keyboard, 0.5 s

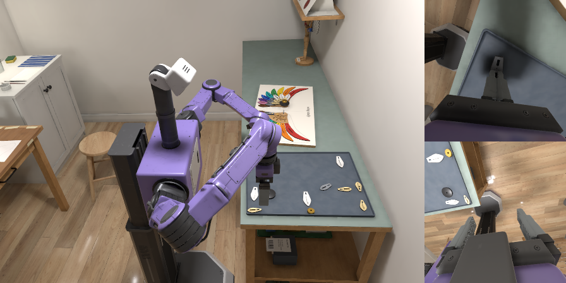R 111 741 742, 0 100 0, -9 0 -100, 94. L 156 1009 1220, 0 100 0, 97 0 22, 5. Base. Camera 1893, -4 59 81, 100 6 0

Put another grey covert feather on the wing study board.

L> d26 r37 w112 e28 x4
